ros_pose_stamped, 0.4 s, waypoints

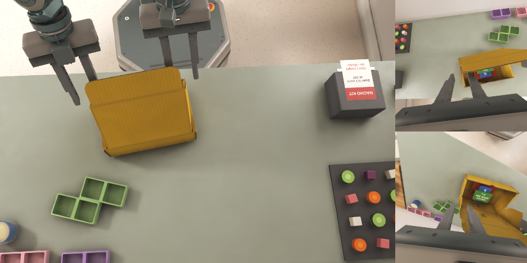R 608 -221 192, 40 2 -92, -14 99 -4, 37. L 593 -2 200, 41 2 -91, -2 -100 -3, 40. Base. Camera 922 -28 899, -26 5 -96, 16 99 1
right_pose: {position: {x: 0.6079, y: -0.2210, z: 0.1918}, orientation: {x: -0.075, y: 0.976, z: -0.007, w: 0.206}}
right_gripper: {position: 0.0366}
left_pose: {position: {x: 0.5934, y: -0.0021, z: 0.2002}, orientation: {x: -0.978, y: 0.013, z: -0.208, w: 0.015}}
left_gripper: {position: 0.0403}
base: {forward: 0.0000, left: 0.0000, turn_left: 0.000}

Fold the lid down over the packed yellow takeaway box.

right_pose: {position: {x: 0.6264, y: -0.2181, z: 0.1593}, orientation: {x: -0.066, y: 0.976, z: -0.002, w: 0.207}}
right_gripper: {position: 0.0113}
left_pose: {position: {x: 0.6172, y: -0.0026, z: 0.1606}, orientation: {x: -0.978, y: 0.021, z: -0.208, w: 0.013}}
left_gripper: {position: 0.0356}
base: {forward: -0.0001, left: -0.0001, turn_left: 0.000}
